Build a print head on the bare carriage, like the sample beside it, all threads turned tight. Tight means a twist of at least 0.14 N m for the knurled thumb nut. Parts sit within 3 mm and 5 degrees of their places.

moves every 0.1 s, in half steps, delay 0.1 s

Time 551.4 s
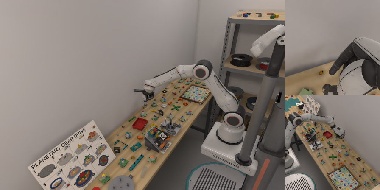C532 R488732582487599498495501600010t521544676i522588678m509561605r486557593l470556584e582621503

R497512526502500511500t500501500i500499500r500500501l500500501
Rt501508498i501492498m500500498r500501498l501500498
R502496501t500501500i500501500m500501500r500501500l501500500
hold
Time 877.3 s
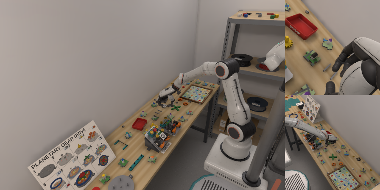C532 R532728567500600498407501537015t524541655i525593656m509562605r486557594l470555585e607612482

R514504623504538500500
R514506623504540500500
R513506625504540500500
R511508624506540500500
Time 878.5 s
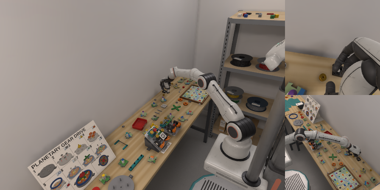C532 R539740638500600499461501592015t524541655i525593656m509562605r486557594l470555585e596652517

hold
hold
hold
R499498497500500500500
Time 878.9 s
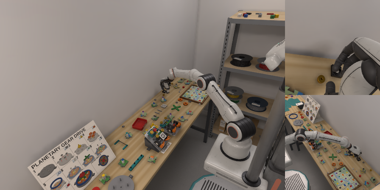C532 R539740639500600501462500592015t524541655i525593656m509562605r486557594l470555585e596651517

R499502497
R494514493
R490528492
R488538493
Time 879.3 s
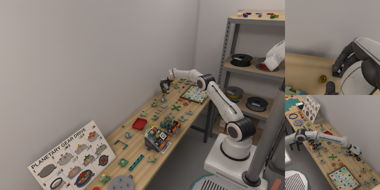C532 R538743638500600500462500592015t524541655i525593656m509562605r486557594l470555585e595652517

R491540496
R495530496
R499518497
R499506497
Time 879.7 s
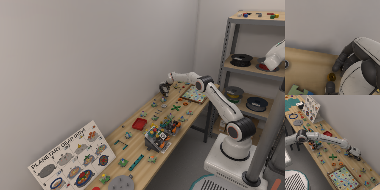C532 R536750638500600500462500592015t524541655i525592656m509562605r486557594l470555585e594656518

R500504496
Ri499501501
Ri499501502
Rt501505500i500498501
Ri500496501
hold
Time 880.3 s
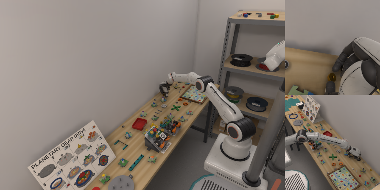C532 R536750638500600501462499592011t525544655i525591656m509561605r486557594l470555585e594656518

Rt500502500i501496501
Ri500496501
Rt499502500i500496501
Rt500498500i500501501
Rt500500499i500499500m500500499r500500499l500500499
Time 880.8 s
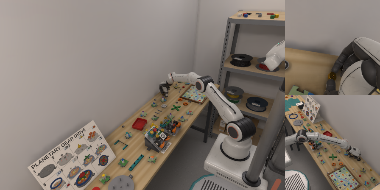C532 R536750638500600501462499592007t524546655i525587656m509561605r486557594l470555585e594656518

Rt501503498i501497499m500500496r500500496l501501497
Rt501505498i501495498m500500495l501501496
Rm500500495r500500496l501501496
Rt500504499i500496499m500500495r500500496l501501496
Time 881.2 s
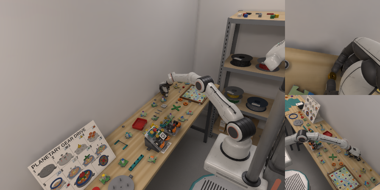C532 R536750638500600501462499592006t525546654i526586655m509562601r486557590l470556581e594656518

R501498496m500500496r500500496
R501490496m500500496r500501496l500501497
R503476497t500504499m500500496r500501496l500500497
R506454496
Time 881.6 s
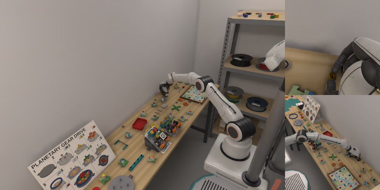C532 R536749638500600500462500592006t525546654i525585656m509562595r486558585l470557577e594655518

R512434492t500505498m500500496r499501496l500501497
R521414484
R529400479i501495499m500501497r499501497l500501498
R533390476m500502498r500502498l500501498
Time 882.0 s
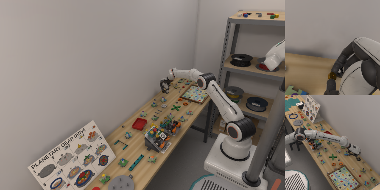C532 R539734636500600501462499592006t524547654i525585656m509562591r486558581l469558574e597643513

R534388477
R532386478
R530384477
R528384476
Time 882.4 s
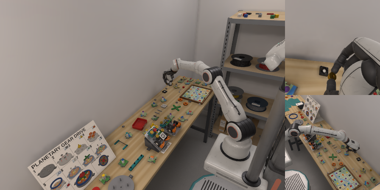C532 R546710631500600501462499592006t524547654i525585657m509564589r486560580l469559572e602631505

R527382478
R525380479
R522382481
R523380479
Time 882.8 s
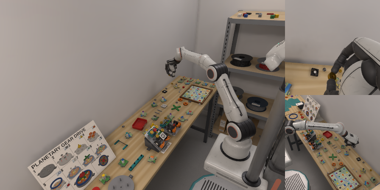C532 R552685627500600501462499592006t524547654i525585657m509564589r486560580l469559572e606625500

R521388478
R516408480
R509434486
R505470491
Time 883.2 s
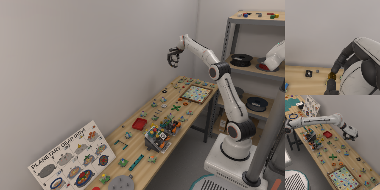C532 R556663623500600501462499592006t524547654i525585657m509564589r486560580l469559572e607624499

R503492497
hold
hold
hold
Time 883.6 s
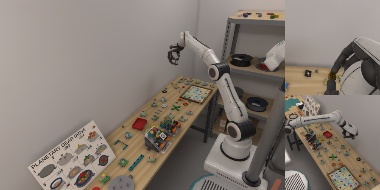C532 R556661623500600500462500592006t524547654i525585657m509564589r486560580l469559572e607624500

hold
B500497500
B501491500
B502483500
B503474500
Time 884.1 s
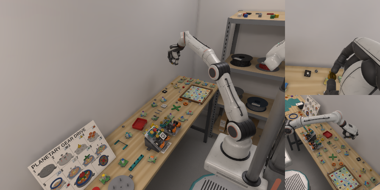C532 R557660624500600501462500592006t524547654i525585657m509564589r486560580l469559572e609624503

B504466500
B505460500
B506454500
B506447500
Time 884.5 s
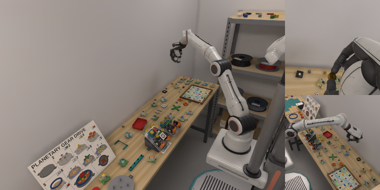C532 R565661638500600500462500592006t524547654i525585657m509564589r486560580l469559572e617624518

B507442500
B507438499
Rt501504499i501495497r499501499 B507435499
B508433500
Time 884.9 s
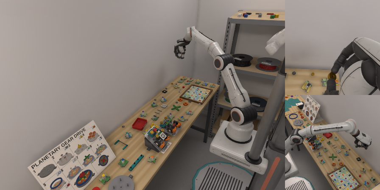C532 R579661661500600500462500592006t524547654i525585657m509564589r486560580l469559572e632624541

B508431500
B508431500
B508431500
B508433500
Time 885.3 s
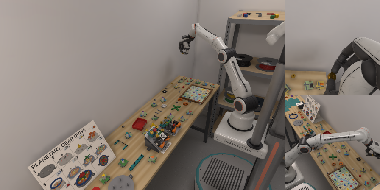C532 R595661687500600500462500592007t525546655i526585656m509564589r485561579l469559572e647624568

B507436500
B507440500
B507446500
B506451499
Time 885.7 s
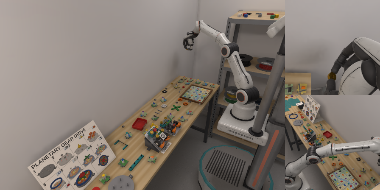C532 R609661712500600500462500592007t525546655i526585656m509564589r485561579l469559572e661624591

B505456499
B504462500
B503470500
B503478500
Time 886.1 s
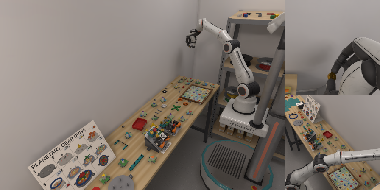C532 R619661728500600500462500593007t525546655i526585656m509564589r485561579l469559572e670624606

B502487500
B501494500
hold
hold
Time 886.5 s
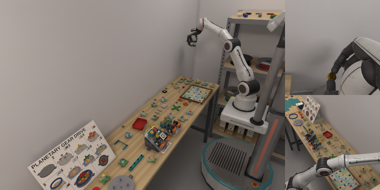C532 R621661732500600500462500593007t525546655i526585656m509564589r485561579l469559572e672624609

hold
hold
R490504471
R473510441
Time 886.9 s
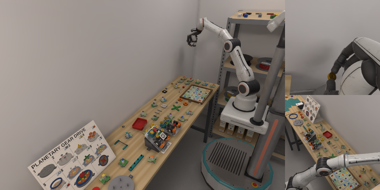C532 R621661731500600500462500593007t525546655i526585656m509564589r485561579l469559572e672622606

R460514412
R455522398
R451526386
R451526386
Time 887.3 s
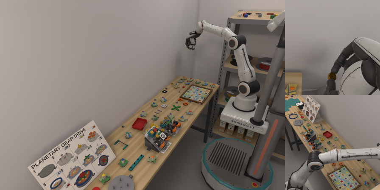C532 R612666712500600501462499593007t525546655i526585656m509564589r485561579l469559572e674610587

R453528386
R453530386
R453526386
R454526384
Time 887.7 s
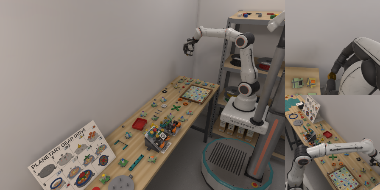C532 R601672687500600501462499593007t525546655i526585656m509564589r485561579l469559572e678604571

R454528384
R455528387
R455530387
R455530387
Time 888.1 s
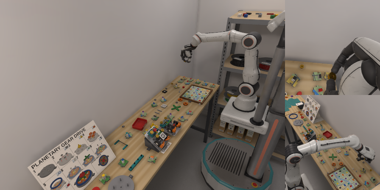C532 R591679662500600501462499593007t525546655i526585656m509564589r485561579l469559572e683602560

R455528387
R455528385
R457530386498500499500
R457530388
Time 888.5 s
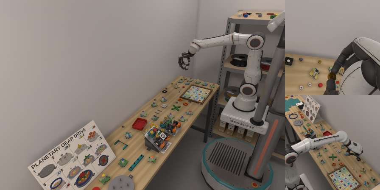C532 R581685637500600502462498593007t525546655i526585656m509564589r485561579l469559572e686601555

R455530387496502499500
R456530390
R457532388497502501500
R457532388497502501500
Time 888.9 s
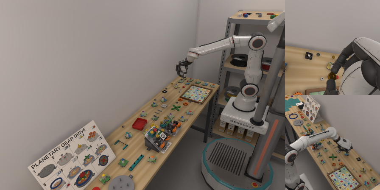C532 R571692611500600502464499593007t525546655i526585656m509564589r485561579l469559572e683601554

R455532387496502499500
R455532387496504499500
R455532387
R454532389497502501500
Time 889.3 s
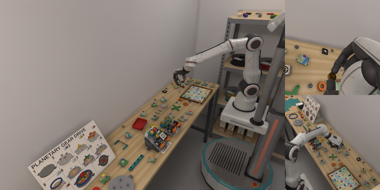C532 R561700586500600502466499594007t525546655i526585656m509564589r485561579l469559572e674603552

R454534389497504501500
R454534389
R454534389496504499500
R454534389496504499500
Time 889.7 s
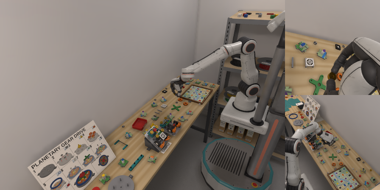C532 R551707561500600502469498595007t525546655i526585656m509564589r485561579l469559572e660607546

R454534389497504501500
R454536389497504501500t500505498i500496499
R453538391497504501500
R453540393497506501500
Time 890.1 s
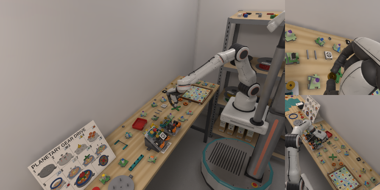C532 R541715536500600502472498596007t525546654i525585656m509564589r485561579l469559572e645616535

R457542398497506501500
R460546406496504500500
R468546430496504500500
R479540458497504501500
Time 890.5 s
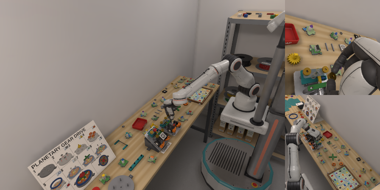C532 R531725514500600501476499597007t525546654i525585656m509564589r485561579l469559572e632630524

R491524484
hold
R501498503
hold
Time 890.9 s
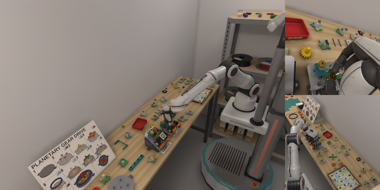C532 R530729511500600501478499598007t525546654i525585656m509564589r485561579l469559572e630633522

hold
R503502499
R501506496
hold
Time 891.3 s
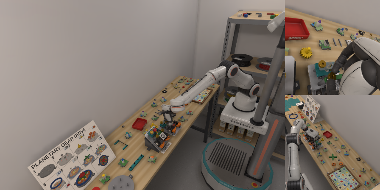C532 R529730510500600500478500598007t525546654i525585656m509564589r485561579l469559572e630633522

R503500499
hold
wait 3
R503498503
hold
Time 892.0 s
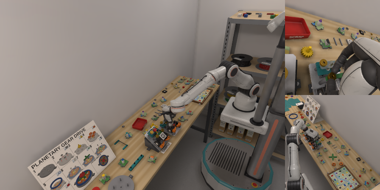C532 R529731510500600500478500597007t525546654i525585656m509564589r485561579l469559572e630633522

hold
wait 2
R501498503
R501500503
hold
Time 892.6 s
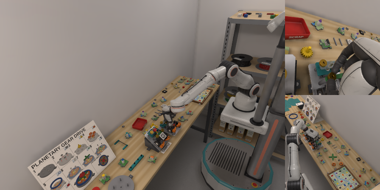C532 R529731510500600500478500597007t525546654i525585656m509564589r485561579l469559572e630633522

R504502501
R504506501
R502506501
R502504501
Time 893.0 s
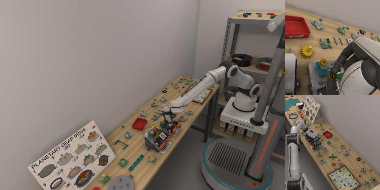C532 R529732510500600500478500597006t525546654i525585656m509564589r485561579l469559572e630633522

hold
hold
R502498501
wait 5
Rt500502499i500498499
Rt500499500i500499500
Ri500501500
Rt500499500i500502500
R498500493t500499500
R488500481
